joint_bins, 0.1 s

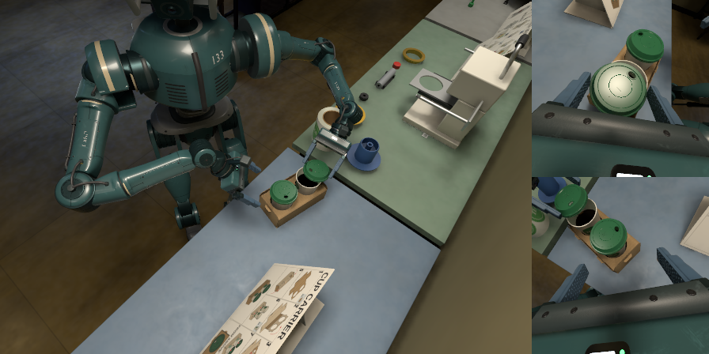R joints 70 28 -86 122 -129 57 32, 378 76 964, 27 63 -73, 92 -40 0, 110. L joints -36 59 25 118 -72 55 -62, 362 310 921, 43 -70 -57, -85 -53 1, 90. Torso joints 414. Base. Camera 824 -141 1769, -48 27 -83, 40 92 6

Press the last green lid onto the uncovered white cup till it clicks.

128 128 128 128 128 128 128 254 131 129 122 129 125 124 130 185 128 128 128 128
